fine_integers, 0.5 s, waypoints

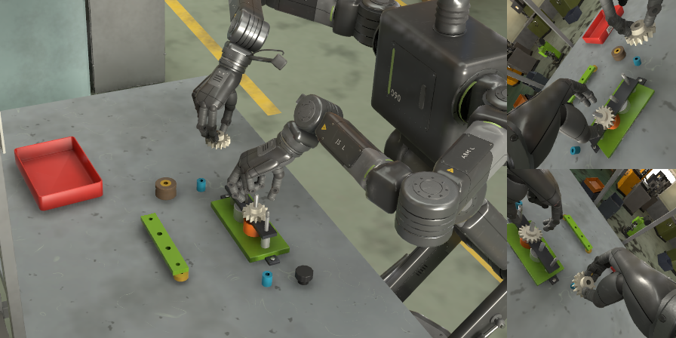R 440 -164 148, 0 -1 -100, 91 42 0, 17, tips 15 29 124, 24 62 125, 6 60 125, -10 43 56, -22 42 51. L 434 19 108, 0 0 -100, -90 43 0, 43, tips 15 -17 124, 24 -74 125, 6 -75 126, -10 -42 59, -22 -40 54. Base. Camera 1080 1219 1106, -39 -73 -57, -90 43 6
44024,-16395,14751,16947,26422,-83,1685,1491,2886,12400,2376,6167,12538,641,5976,12499,-1042,4315,5565,-2186,4165,5086,43402,1854,10824,-16760,26566,-19,4309,1509,-1681,12419,2423,-7434,12527,627,-7545,12564,-977,-4153,5924,-2186,-4048,5353,0,0,0

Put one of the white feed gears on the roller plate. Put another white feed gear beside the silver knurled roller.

43444,-7517,14740,16922,26428,-78,128,1583,4591,11897,2268,5278,12243,566,5152,12194,-1065,4284,5562,-2109,4074,5163,45686,10555,13478,-16761,26564,-9,5268,1510,-1232,12410,2422,-8057,12517,624,-7973,12555,-973,-4078,6538,-2116,-3901,5868,-4,-10,0
